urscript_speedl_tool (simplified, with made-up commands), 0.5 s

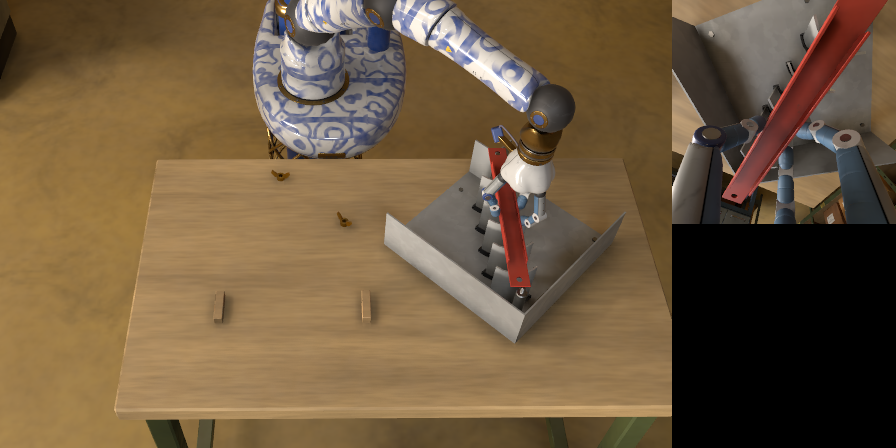R 326 1132 920, -4 100 0, 100 4 1, 35, tips 0 -31 147, 17 14 145, -18 14 145. Base. Camera 2141, 0 79 62, 100 -1 0

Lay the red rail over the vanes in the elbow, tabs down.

speedl(in_tool([0.004, 0.013, 0.004, 0.00, 0.00, 0.00]), a=5)
rq_move(218)
set_thumb([0.000, 0.000, 0.000])
set_index([0.000, 0.000, 0.000])
set_middle([0.000, 0.000, 0.000])
set_base([0.000, 0.000, 0.000])
